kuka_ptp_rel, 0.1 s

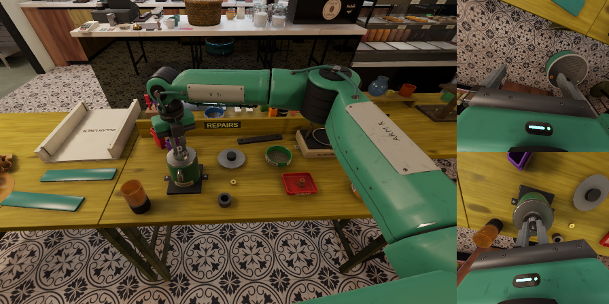R joints 95 7 -95 78 -83 86 -127, 614 63 151, -1 1 -100, 30 -96 -1, 17. L joints -53 83 79 112 96 -115 17, 379 570 274, 0 0 -100, 0 -100 0, 110. Torso joints 584. Base. Head -10 44. Camera 135 -11 578, 71 -13 -70, -17 -99 0

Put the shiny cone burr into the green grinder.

R: PTP_REL {A1 -0.01, A2 -0.05, A3 -0.01, A4 -0.15, A5 0.01, A6 0.05, A7 -0.09}
R: GRIP(30.6)
